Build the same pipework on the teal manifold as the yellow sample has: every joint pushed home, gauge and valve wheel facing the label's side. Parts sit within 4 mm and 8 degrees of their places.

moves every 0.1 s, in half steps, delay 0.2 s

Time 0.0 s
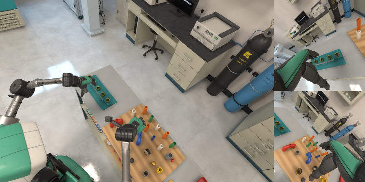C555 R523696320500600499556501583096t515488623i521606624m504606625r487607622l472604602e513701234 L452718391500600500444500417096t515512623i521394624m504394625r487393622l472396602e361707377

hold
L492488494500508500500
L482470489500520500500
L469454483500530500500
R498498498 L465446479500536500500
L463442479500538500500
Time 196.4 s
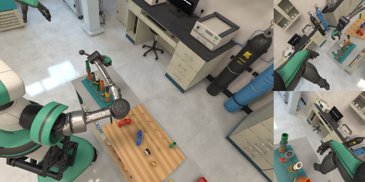C555 R476708431502600501541498591037t515521624i524573625m506573625r490540566l479539559e507677331 L382638447500600500408500462096t515512623i521394624m504394625r487393622l472396602e323659414

R594522433500514500500
R594522433498514500500
R592522431498514500500
R592522431500514500500
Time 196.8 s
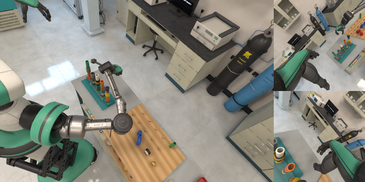C555 R495712417501600501550498587037t515521624i524573625m506573625r490540566l479539560e509677312 L382638447500600500408500462096t515512623i521394624m504394625r487393622l472396602e323659414

R592524429500514500500
R592522429500514500500e488496426
R590524429498514500500e484498432
R590524429498516500500e482502439
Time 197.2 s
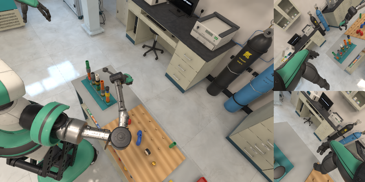C555 R514717403501600501558498581037t515521624i524573625m506573625r490540566l479539560e507676295 L382638447500600500408500462096t515512623i521394624m504394625r487393622l472396602e323659414

R590522429500516500500
R590524427500514502500
R588524425500514500500
R588524425500514500500
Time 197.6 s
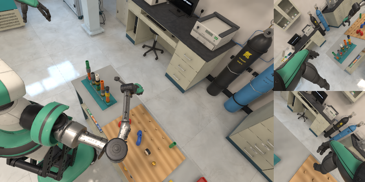C555 R532722388501600500566499575037t515521624i524573625m506573625r490540566l479539560e503675283 L382638447500600500408500462096t515512623i521394624m504394625r487393622l472396602e323659414

R586524425500514500500
R586524423500514500500
R586524423498514500500e487502478
R586524423500514500500e489506482
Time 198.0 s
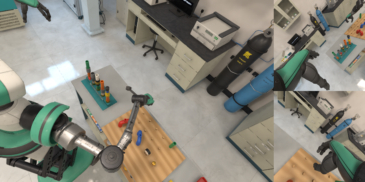C555 R550727373500600500573500568037t515521624i524573625m506573625r490540566l479539560e499674276 L382638447500600500408500462096t515512623i521394624m504394625r487393622l472396602e323659414

R584526423500514500500e492506486
R584524421500514498500
R584524421498514498500
R584524421500514500500
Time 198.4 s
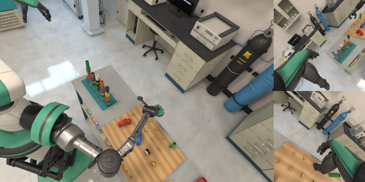C555 R567732358500600500579500561037t515521624i524573625m506573625r490540566l479539560e498675274 L382638447500600500408500462096t515512623i521394624m504394625r487393622l472396602e323659414

R582524421500512500500
R582526419500512500500
R580526419500510498500
R576524422500510498500
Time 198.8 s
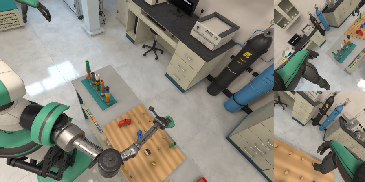C555 R584737341500600500585501553037t515521624i524573625m506573625r490540566l479539560e499676276 L382638447500600500408500462096t515512623i521394624m504394625r487393622l472396602e323659414

R570522428500510498500
R560518440500508500500
R546518451498506500500
R529520471
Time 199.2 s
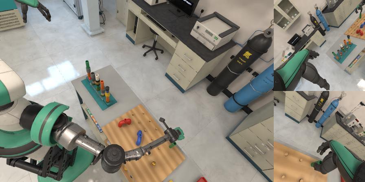C555 R599742326500600500588500547037t515521624i524573625m506573625r490540566l479539560e503678283 L382638447500600500408500462096t515512623i521394624m504394625r487393622l472396602e323659414

R514522486500502498500
R504514498
hold
hold
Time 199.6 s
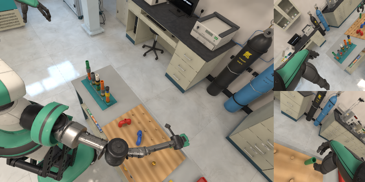C555 R604746320500600500589500546037t515521624i524573625m506573625r490540566l479539560e504680287 L383638447500600500408500462096t515512623i521394624m504394625r487393622l472396602e323659414

hold
R500510498
R500522496t500503500i500499500m500498500
R500534498t500505500i500497500m500496500
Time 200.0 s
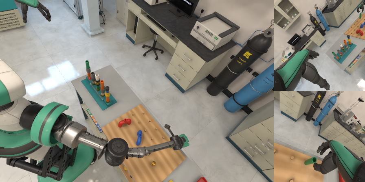C555 R604747320500600500589500545037t515521624i524573625m506573625r490540566l479539560e505680287 L382638447500600500408500462096t515512623i521394624m504394625r487393622l472396602e323659414

R500540498m500496500
R500536500t500504500i500497500m500496500
R500526500t500504500i500497500m500496500
R500514500m500496500
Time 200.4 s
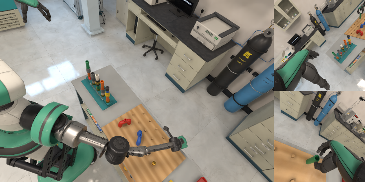C555 R604754320500600500589500546028t515526624i524570625m506568625r490540566l479539560e506681290 L382638447500600500408500462096t515512623i521394624m504394625r487393622l472396602e323659414

R500506500t500504500i500497500m500496500
R498502500t500504500i500497500m500496500
Rm500495500
Rt500499500i500497501m501500500
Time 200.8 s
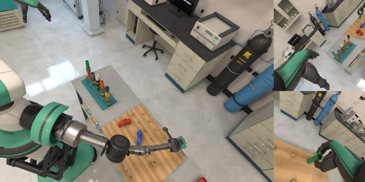C555 R604756320500600500589500545020t515530624i524567625m506564625r490540566l479539560e506681291 L382638447500600500408500462096t515512623i521394624m504394625r487393622l472396602e323659414

Rt500502499i500501500m500500499
Rt500507498i500499500m500498499r500500499l500500499
R500492500t501512497i499497499m500495498r500500497l501500497
R500476500t501512497i499495499m500494498
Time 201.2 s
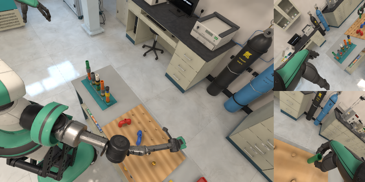C555 R604757320500600500589500545020t515530624i524566625m506563625r490540566l478539559e506681291 L382638447500600500408500462096t515512623i521394624m504394625r487393622l472396602e323659414

R496456504r500500497l501501497
R494436508i499494498r500500497l501501497
R487424524500500502500m499493498
R477418545500498502500r500500497l500500498e489488472
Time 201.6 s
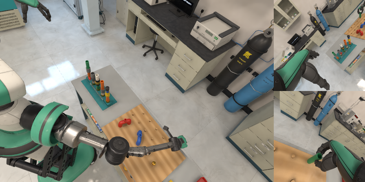C555 R604749321500600500589500545017t515532624i524566625m506563625r490540562l479540555e504680287 L383638447500600500408500462096t515512623i521394624m504394625r487393622l472396602e323659414

R464424567500496500500e491494474
R455438583500494500500i500496499m500495498r500501497l500500498
R447456592498494500500
R443466596500494500500
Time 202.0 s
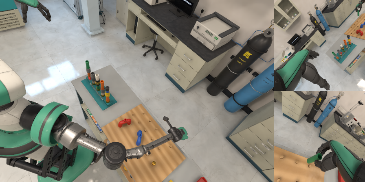C555 R597734333500600500588500547017t515532624i523565625m506562625r490540559l479540553e502678282 L382638447500600500408500462096t515512623i521394624m504394625r487393622l472396602e323659414

R441468596500494500500i499495499r500501498l500501499
R437472596500492502500
R435472594500492502500
R433472592500492502500m500494498r499501499l500501499
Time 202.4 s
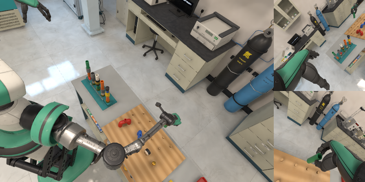C555 R585727352500600499586500551017t515532624i524566625m506562625r490541557l478541552e502676282 L382638447500600500408500462096t515512623i521394624m504394625r487393622l472396602e323659414

R431472590500492500500
R427474590500492500500
R425474586500490500500
R423472584502490502500
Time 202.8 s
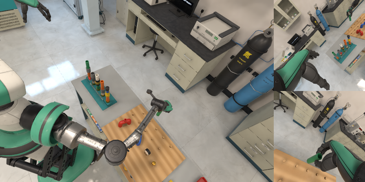C555 R571722371500600499583501556017t515532624i524566625m506562625r490542556l478542551e504676286 L382638447500600500408500462096t515512623i521394624m504394625r487393622l472396602e323659414

R421472583502490502500
R418474581500492500500
R416474579500492500500
R414474575500492500500
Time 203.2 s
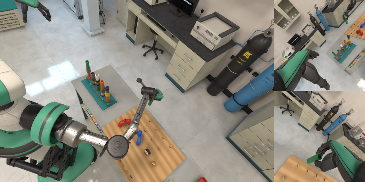C555 R555717388500600500579500561017t515532624i524566625m506562625r490542556l478542551e506676293 L382638447500600500408500462096t515512623i521394624m504394625r487393622l472396602e323659414

R412474573500490502500
R410474571500490502500
R408474569500490500500
R408474567500490500500e508498558
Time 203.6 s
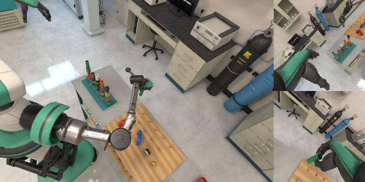C555 R535711404500600500575501566017t515532624i524566625m506562625r490542556l478542551e509677302 L382638447500600500408500462096t515512623i521394624m504394625r487393622l472396602e323659414

R404474563500490500500e506492560
R404474561500492500500
R400476557500492500500
R400476555500490502500
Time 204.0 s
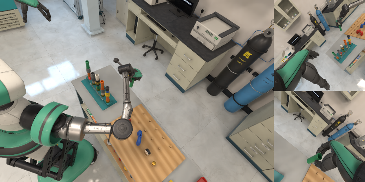C555 R518707416500600500571500570017t515532624i524566625m506562625r490542556l478542551e509676315 L382638447500600500408500462096t515512623i521394624m504394625r487393622l472396602e323659414

R398476553500490502500
R397478549500492500500
R395480547500492500500e482484573
R393480545500492500500
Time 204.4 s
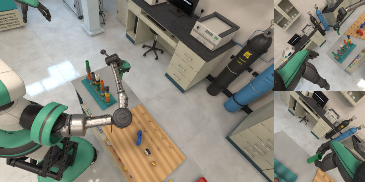C555 R495702428500600500566500575017t515532624i524566625m506562625r490542556l478542551e508675329 L382638447500600500408500462096t515512623i521394624m504394625r487393622l472396602e323659414

R391480541500492500500
R389484539500494500500
R389488537500494500500
R389496533500494502500
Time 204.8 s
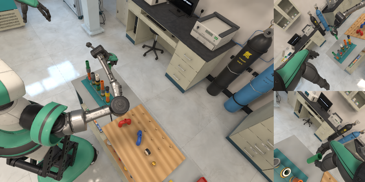C555 R476698435500600500563500578017t515532624i524566625m506562625r490542556l478542551e502672344 L382638447500600500408500462096t515512623i521394624m504394625r487393622l472396602e323659414

R397512529500494502500t500510497m500494497r500501500e460496563
R409534525500494500500e466498549
R432552516e473512537
R456558509e485518520
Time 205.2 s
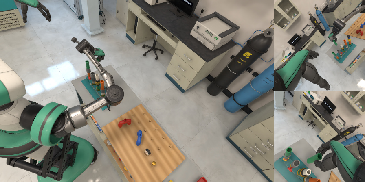C555 R455701442500600499559501580017t515531624i524565625m506562625r490543556l478542551e494671357 L382638447500600500408500462096t515512623i521394624m504394625r487393622l472396602e323660414

R478558503
R490540502
R496524500
hold
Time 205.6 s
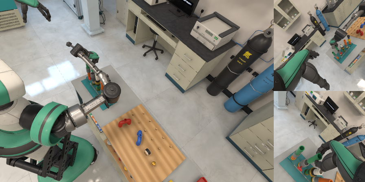C555 R449711443500600499559501581017t515531624i524565625m506562625r490543556l478542551e492675360 L382638447500600500408500462096t515512623i521394624m504394625r487393622l472396602e323659414

hold
hold
hold
R500502498502498500500
R500506496504498498500
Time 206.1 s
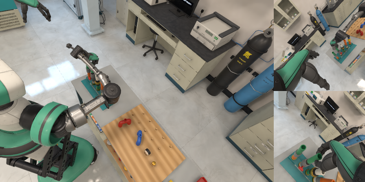C555 R448713443500600499559501581017t515531624i524565625m506562625r490543556l478542551e492676360 L382638447500600500408500462096t515512623i521394624m504394625r487393622l472396602e323659414

R500510494504500498500
R498508494
R498508496504500498500
R498508496
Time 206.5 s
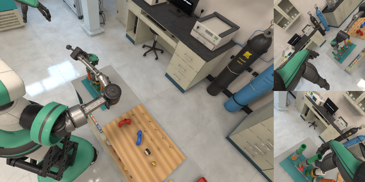C555 R448714442501600502558498581017t515531624i524565625m506562625r490543556l478542551e493676359 L382638447500600500408500462096t515512623i521394624m504394625r487393622l472396602e323659414

R498510496
R498510498
R500510500
R500510500
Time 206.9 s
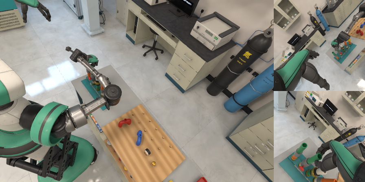C555 R448717442501600503558497581017t515531624i524565625m506562625r490543556l478542551e493677359 L382638447500600500408500462096t515512623i521394624m504394625r487393622l472396602e323659414

R500512500
R500512500
R500510500
R500510500
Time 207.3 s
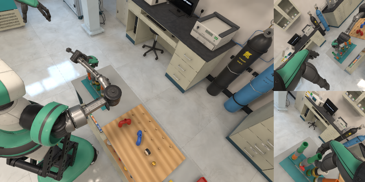C555 R448719442501600503558497581017t515531624i524565625m506562625r490543556l478542551e493679359 L382638447500600500408500462096t515512623i521394624m504394625r487393622l472396602e323659414

R500510498
R500512498
R500512500
R500510500
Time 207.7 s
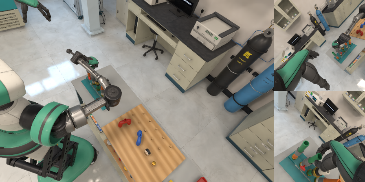C555 R448721442501600503558497581017t515531624i524565625m506562625r490543556l478542551e493680359 L382638447500600500408500462096t515512623i521394624m504394625r487393622l472396602e323659414

hold
R500504500
R500504500
hold
R500500500
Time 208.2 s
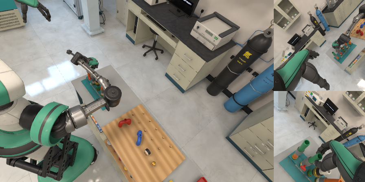C555 R448722442501600503558497581017t515531624i524565625m506562625r490543556l478542551e493680359 L382638447500600500408500462096t515512623i521394624m504394625r487393622l472396602e323659414

Ri499495498m500495498
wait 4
R500500500t500507498i500496499m500496499
R500498500t500502500i500499500m500499500
Rt500499500i500501500m500501500
Rt500499500i500502500m500501500
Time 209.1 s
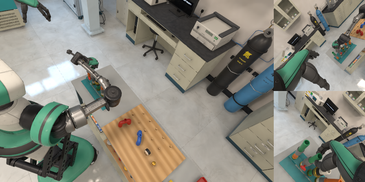C555 R448722442501600503558497581018t515531624i524565625m506562625r490543556l478542551e493680359 L382638447500600500408500462096t515512623i521394624m504394625r487393622l472396602e323659414

Rt500499500i500502500m500502500
R500496500t500498500i500502500m500502500
R500484500t500494500i500505500m500507500r500499501l500499501
R500466498t500494500r500499502
R506448494500502500500t500495500i500502500r500498506l500499504
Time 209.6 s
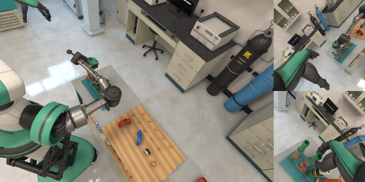C555 R448721442501600503558497581023t515528624i524568625m506565625r490543556l478542551e493680359 L382638447500600500408500462096t515512623i521394624m504394625r487393622l472396602e323659414

R518438487r500499504l501499503
R549446474500506500500i500499501r500497504l501499506
R579464458500512500500r500498503
R594486445500516500500r500499503l500499504e544494429
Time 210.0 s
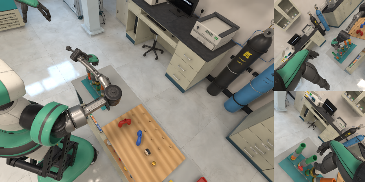C555 R450711440501600503559497581033t515523624i524571625m506571625r490541561l478540554e495676356 L382638447500600500408500462096t515512623i521394624m504394625r487393622l472396602e323659414

R598500441498516500500l500500502e543496419
R596510439498516500500r500501501
R592514437498518500500r500501501
R590518433498520500500r500501501
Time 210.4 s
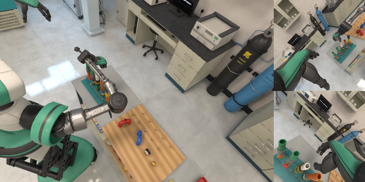C555 R469709430502600503567497574033t515523624i524571626m506571625r490539564l478539559e504676340 L383638447500600500408500462096t515512623i521394624m504394625r487393622l472396602e323659414

R588520431498520500500r500501501
R586522429498520500500r500500501
R584524425498522502500
R582524423500522502500
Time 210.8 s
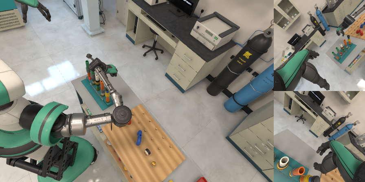C555 R488712416502600502577497564033t515523624i524571626m506571625r490540565l478539559e509677322 L382638447500600500408500462096t515512623i521394624m504394625r487393622l472396602e323659414

R580524421500522500500
R576526420498522500500
R571526418498522500500
R569526414498522500500
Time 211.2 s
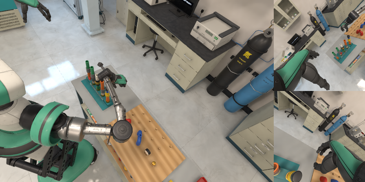C555 R504717400501600502586498552033t515523624i524571626m506571625r490540566l478539559e509677303 L382638447500600500408500462096t515512623i521394624m504394625r487393622l472396602e323659414

R569526412498522500500e477496415
R567528410498522500500e471498417
R561528410500520500500
R559528406500520500500
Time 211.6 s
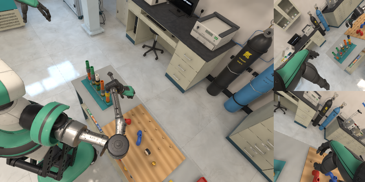C555 R518723383501600501593499538033t515523624i524571626m506571625r490540566l478539559e504675285 L382638447500600500408500462096t515512623i521394624m504394625r487393622l472396602e323659414

R555530404498520502500
R553530404498520502500
R551530402500518500500e452494435
R549532402500518500500
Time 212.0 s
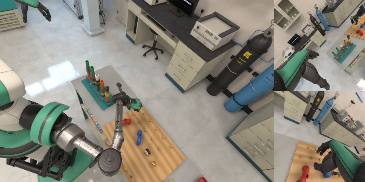C555 R531730361500600500597500523033t515523624i524571626m506571625r490540566l478539559e495673271 L382638447500600500408500462096t515512623i521394624m504394625r487393622l472396602e323659414

R545534403500516500500
R537538409498514500500
R531542417500512500500
R524546437500508500500
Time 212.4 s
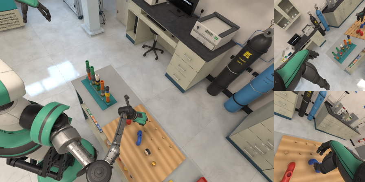C555 R541737342500600500599500512033t515523624i524571626m506571625r490540566l478539559e486671260 L382638447500600500408500462096t515512623i521394624m504394625r487393622l472396602e323659414

R515548458500506500500e488504488
R507540480e500508500
R504530492e504508504
R500516498
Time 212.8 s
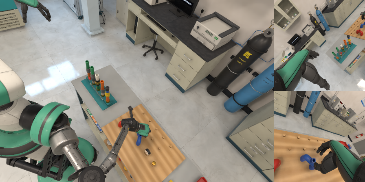C555 R544745332500600500600500507033t515523624i524571626m506571625r490540566l478539559e483671257 L382638447500600500408500462096t515512623i521394624m504394625r487393622l472396602e323659414

hold
hold
R500500500
hold
